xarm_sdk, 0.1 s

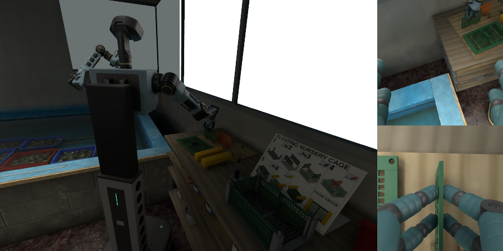R 599 -396 109, 37 22 -90, 66 -74 9, 0, tips 18 -7 131, 19 8 131, -19 6 131, -19 -9 130. L 493 275 588, 37 -71 -60, -93 -33 -17, 112, tips 19 66 131, 19 -66 131, -19 -66 131, -19 66 131. Base. Camera -798 -545 641, 92 21 -34, 23 -97 2
right.set_servo_cartesian([598.6, -396.0, 108.6, 174.1, -24.7, 44.3])
right.set_gripper_position(0)
right.move_thumb(18.4, -7.0, 130.6)
right.move_index(18.6, 7.9, 130.7)
right.move_middle(-18.6, 6.1, 130.8)
right.move_ring(-18.6, -8.8, 130.4)
left.set_servo_cartesian([493.3, 275.2, 588.4, -164.1, -51.2, -82.7])
left.set_gripper_position(850)
left.move_thumb(18.6, 66.1, 131.0)
left.move_index(18.6, -66.2, 131.0)
left.move_middle(-18.6, -66.2, 131.0)
left.move_ring(-18.6, 66.1, 131.0)
base.move(0.0, 0.0, 0.0)

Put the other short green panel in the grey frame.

right.set_servo_cartesian([599.0, -396.0, 148.3, 174.2, -24.7, 44.3])
right.move_thumb(18.4, 2.9, 126.1)
right.move_index(18.6, -7.3, 123.1)
right.move_middle(-18.6, -9.3, 123.1)
right.move_ring(-18.6, 4.9, 123.3)
left.set_servo_cartesian([492.8, 275.4, 588.6, -164.1, -51.2, -82.8])
base.move(-0.1, 0.1, 0.0)
